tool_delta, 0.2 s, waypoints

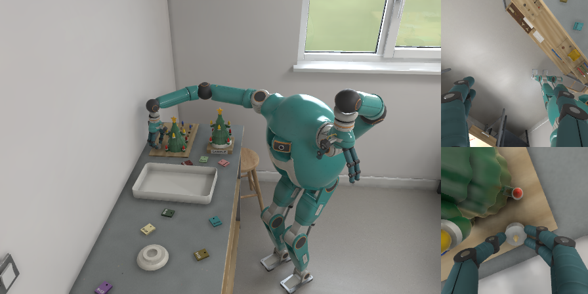R -380 1144 1803, -1 100 0, -53 0 -85, 29, tips 0 -22 146, 12 24 147, -12 24 147. L 358 746 1014, 0 100 0, -55 0 84, 126, tips 0 75 145, 12 -74 147, -12 -74 147. Base. Camera 1180, -1 55 84, 100 3 0

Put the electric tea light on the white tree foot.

R500500493500500500485t500510497i500493498m500492498 L500500500 B500500500
